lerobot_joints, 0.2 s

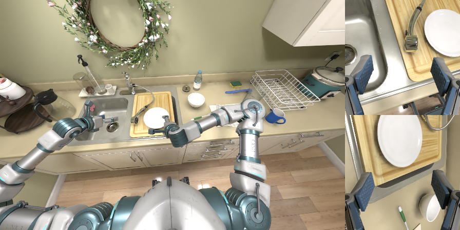R joints 106 26 -94 135 -127 84 21, 421 11 1108, 69 26 -68, 71 -5 70, 80. L joints 100 86 -86 128 -98 54 32, 481 321 1133, 68 -31 -67, -30 -95 13, 80. Torso joints 386. Base. Head -5 54. Camera 74 -3 1681, 58 -5 -81, -9 -100 0
{"right_j1.pos": 105.7, "right_j2.pos": 26.0, "right_j3.pos": -93.7, "right_j4.pos": 135.3, "right_j5.pos": -126.9, "right_j6.pos": 83.6, "right_j7.pos": 21.1, "right_grip.pos": 83, "left_j1.pos": 100.0, "left_j2.pos": 85.9, "left_j3.pos": -85.9, "left_j4.pos": 127.5, "left_j5.pos": -98.4, "left_j6.pos": 54.1, "left_j7.pos": 31.9, "left_grip.pos": 84, "t1.pos": 386.5, "forward.pos": 0.0, "left.pos": 0.0, "turn_left.pos": 0.0, "pan.pos": -5.1, "tilt.pos": 54.0}

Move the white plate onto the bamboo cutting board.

{"done": true}
